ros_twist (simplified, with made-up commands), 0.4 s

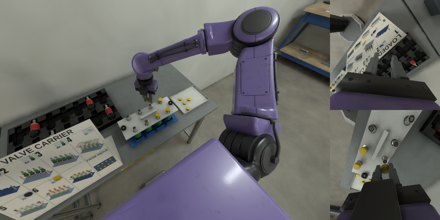R 483 -179 194, 1 0 -100, 76 65 0, 23. L 461 420 330, 0 0 -100, 83 56 0, 36. Base. Head -33 56. Camera 110 -39 668, 47 -30 -83, -54 -84 0

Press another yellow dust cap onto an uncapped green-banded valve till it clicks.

right_twist: {linear: {x: 0.000, y: 0.000, z: -0.020}, angular: {x: 0.00, y: 0.00, z: 0.00}}
right_gripper: {position: 0.000}
left_twist: {linear: {x: 0.000, y: 0.000, z: 0.000}, angular: {x: 0.00, y: 0.00, z: 0.00}}
left_gripper: {position: 0.036}
cmd_vel: {linear: {x: 0.000, y: 0.000}, angular: {z: 0.000}}
head: {pan: 0.00, tilt: 0.00}
